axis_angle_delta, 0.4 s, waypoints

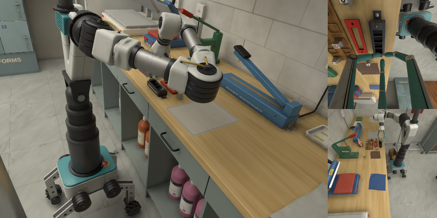R 351 -98 939, 4 38 -93, -82 54 19, 15, tips 0 -15 200, 12 7 199, -12 7 200. Base. Camera -195 -976 1424, 49 68 -55, 84 -54 8

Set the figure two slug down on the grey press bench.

position: 0.0 0.3 0.0; rotation: -0.98 0.11 -0.14 0.6; gripper: 1.6; thumb: 0.0 0.0 0.0; index: 0.0 0.0 0.0; middle: 0.0 0.0 0.0
base: -2.4 7.9 0.0
